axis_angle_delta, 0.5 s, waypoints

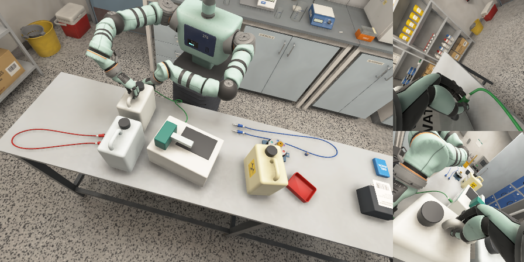R 584 -68 185, 0 0 -100, -2 100 0, 0, tips 13 37 104, 20 52 105, 5 44 105. L 450 -98 55, 15 4 -99, -24 97 0, 10, tips 13 -27 105, 20 -49 106, 6 -50 105. Base. Camera 990 392 853, -50 -17 -85, -48 87 11

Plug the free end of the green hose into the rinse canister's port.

right position: 0.0 -0.1 -1.2; thumb: 0.9 4.5 -3.8; index: -0.4 -2.7 -1.4; middle: -0.3 -2.3 -1.8
left position: 0.0 -0.1 0.0; rotation: -0.48 0.78 -0.40 0.1; gripper: 0.0; thumb: -0.1 -1.4 -0.4; index: -0.2 0.6 -0.2; middle: -0.1 0.7 -0.3
base: 0.0 0.0 0.0
